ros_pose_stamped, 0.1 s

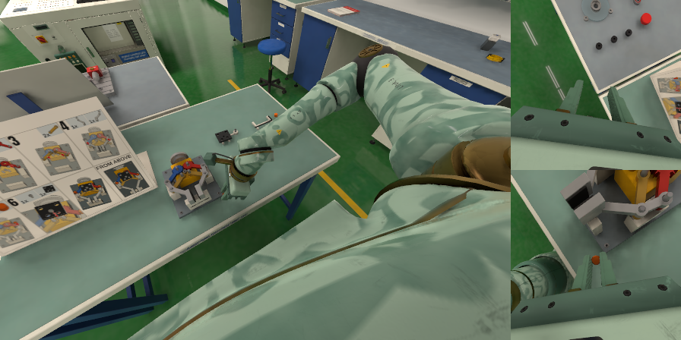R 367 -79 48, 18 42 -89, 93 -38 0, 15. L 279 596 231, 29 36 -89, 79 -61 1, 44. Base. Camera 121 -37 527, 47 -29 -83, -52 -85 0
right_pose: {position: {x: 0.3669, y: -0.0792, z: 0.0484}, orientation: {x: -0.807, y: -0.542, z: -0.196, w: 0.130}}
right_gripper: {position: 0.0146}
left_pose: {position: {x: 0.2790, y: 0.5963, z: 0.2307}, orientation: {x: -0.872, y: -0.429, z: -0.213, w: 0.100}}
left_gripper: {position: 0.0440}
base: {forward: 0.0000, left: 0.0000, turn_left: 0.000}

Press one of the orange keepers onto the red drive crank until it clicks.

right_pose: {position: {x: 0.3960, y: -0.0687, z: 0.0884}, orientation: {x: -0.813, y: -0.535, z: -0.197, w: 0.120}}
right_gripper: {position: 0.0000}
left_pose: {position: {x: 0.2791, y: 0.5965, z: 0.2305}, orientation: {x: -0.872, y: -0.429, z: -0.213, w: 0.100}}
base: {forward: -0.0002, left: 0.0000, turn_left: 0.000}
